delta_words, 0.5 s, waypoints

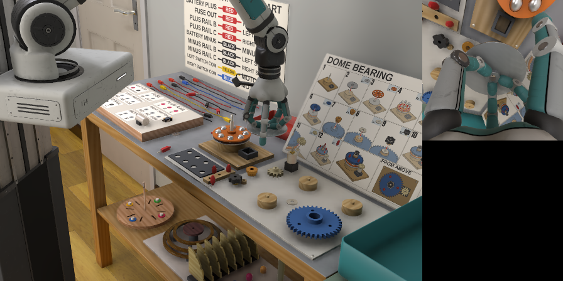R 155 568 1308, 0 100 -1, 99 0 11, 18, tips 0 -16 132, 90 -29 145, 10 15 132, -11 14 132, -89 -29 145. Base. Camera 682, 0 42 91, 100 0 0

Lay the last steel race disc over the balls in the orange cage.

R left 89 up 7 away 113 tipaway 0 close 15t500515487i500500500m491487488r511487488l500500500
